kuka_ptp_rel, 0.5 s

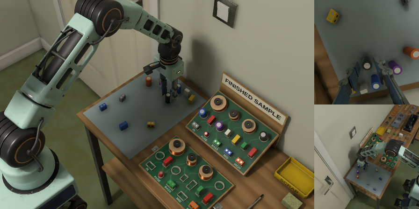R joints -7 55 -2 83 2 42 5, 600 64 46, 0 0 -100, 1 100 0, 39. Torso joints 391. Base. Camera -57 -614 1131, 42 48 -77, 74 -67 -1

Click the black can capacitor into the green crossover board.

PTP_REL {A1 -0.01, A2 0.50, A3 0.01, A4 -0.36, A5 0.00, A6 -0.02, A7 0.02}
GRIP(0.0)
